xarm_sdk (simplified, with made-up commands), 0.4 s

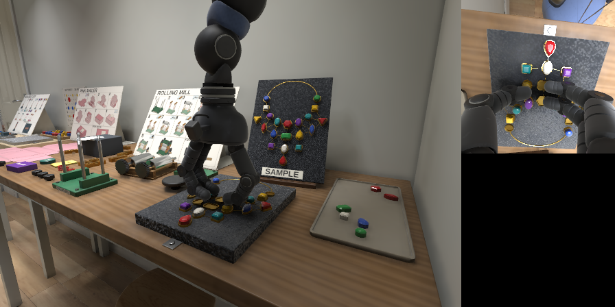R -8 -622 41, 2 1 -100, 88 47 2, 20, tips 0 -23 162, 15 20 160, -15 19 160. Base. Camera -388 -424 228, 84 -50 -23, -51 -86 -1
arm.set_servo_cartesian([-8.2, -622.1, 40.9, 178.7, 0.0, 118.3])
arm.set_gripper_position(113)
arm.move_thumb(0.0, -23.1, 162.5)
arm.move_index(15.2, 19.6, 159.8)
arm.move_middle(-15.2, 19.5, 159.9)
base.move(0.0, 0.0, 0.0)

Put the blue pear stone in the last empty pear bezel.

arm.set_servo_cartesian([-30.7, -648.9, 46.6, 180.2, -0.1, 145.3])
arm.set_gripper_position(110)
arm.move_thumb(0.0, -21.8, 159.0)
arm.move_index(15.2, 19.7, 159.7)
arm.move_middle(-15.2, 19.7, 160.0)
base.move(-0.1, 0.0, 0.0)
